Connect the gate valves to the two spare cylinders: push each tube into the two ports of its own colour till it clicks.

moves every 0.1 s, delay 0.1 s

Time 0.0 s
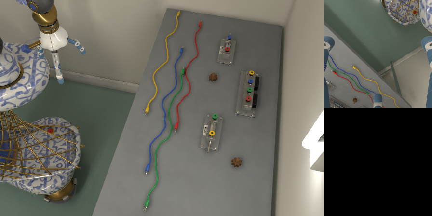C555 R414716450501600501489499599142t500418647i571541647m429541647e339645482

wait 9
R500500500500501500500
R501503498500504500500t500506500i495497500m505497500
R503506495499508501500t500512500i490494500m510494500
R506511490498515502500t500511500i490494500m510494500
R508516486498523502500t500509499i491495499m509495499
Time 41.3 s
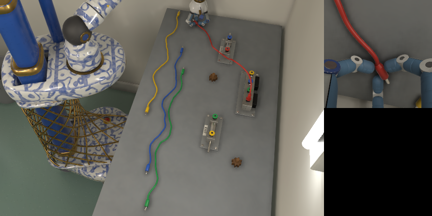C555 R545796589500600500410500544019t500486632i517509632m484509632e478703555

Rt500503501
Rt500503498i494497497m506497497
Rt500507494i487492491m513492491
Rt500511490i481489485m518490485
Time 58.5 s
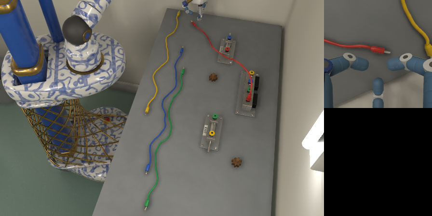C555 R543782588500600500484500599032t500476632i521512633m479512632e469699563

R498497500500536500500
R499497498500536499500
R499497499500535499500e495503505
R498496499500535500500
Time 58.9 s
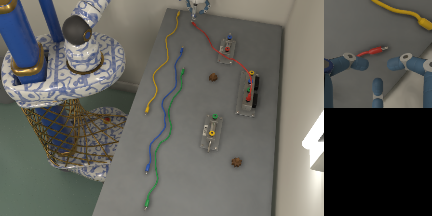C555 R543780588501600500536500593033t500476633i521512633m479512632e467700565

R498497498500536500500
R498497498500536500500
R498498498500536500500
R498498498500535500500e496504505
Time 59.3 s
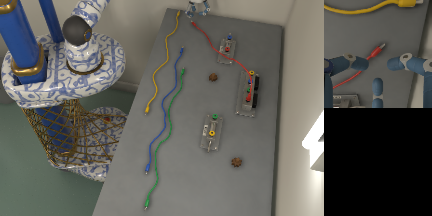C555 R542779587500600500578500563033t500476633i521512633m479512632e465701566

R499497498500535500500
R498498498499536500500
R498499497499536500500
R498499497500535500500
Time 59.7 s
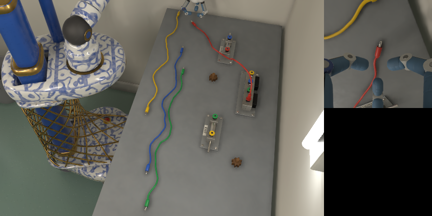C555 R541778586500600500599500516033t500476633i521512633m479512632e464702568

R498498498500535499500e495503505
R499498498500536499500
R498499498500536500500
R499500498500536500500
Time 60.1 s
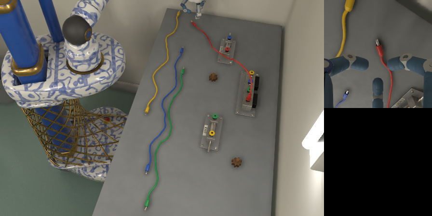C555 R541778585500600500594500465033t500476633i521512633m479512632e462703570

R499500498500536500500e497506504
R499500498500535499500
R498501498500535499500
R499501498500535500500
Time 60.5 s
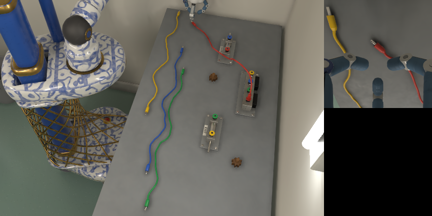C555 R540778585500600500563500423033t500476633i521512633m479512632e461705571

R499501499499535500500
R500502499499535500500e498508503
R499502499500536499500
R500502499500536499500
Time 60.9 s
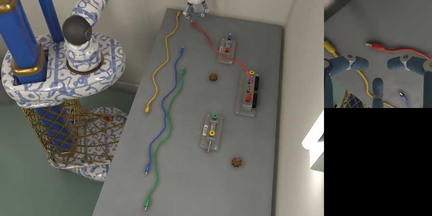C555 R540779584500600499517499401033t500476633i521512633m479512632e460707572

R500503499500535500500
R500504499500535500500e500507502
R501504500500535500500e501509502
R501504500500536499500e500509503
